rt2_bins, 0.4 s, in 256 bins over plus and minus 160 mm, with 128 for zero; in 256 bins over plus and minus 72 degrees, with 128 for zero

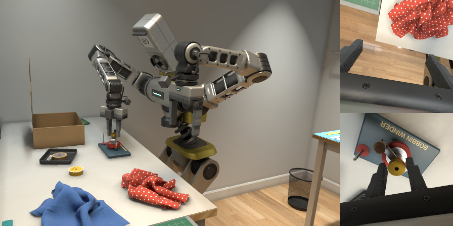R 313 -15 83, 0 0 -100, -61 79 0, 33. L 280 485 249, 0 0 -100, 0 -100 0, 110. Base. Camera 736 1173 477, -50 -84 -23, -86 50 5

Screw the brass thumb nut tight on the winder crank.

0 128 128 128 128 128 208 178 128 128 128 128 128 128 0 128 128 128
